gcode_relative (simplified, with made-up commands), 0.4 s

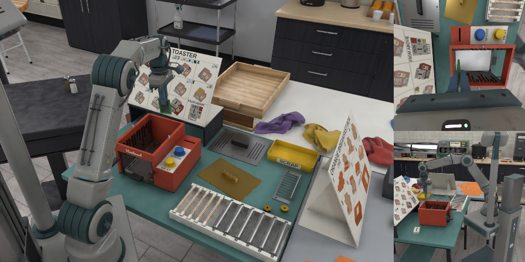R 401 450 273, 6 -5 -100, -67 -74 0, 5. Base. Camera 136 -634 913, 28 77 -58, 94 -35 0

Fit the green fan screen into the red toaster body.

G91 G1 X52.6 Y-55.7 Z-39.7 A-1.6 B-1.3 C-3.5 S0.0
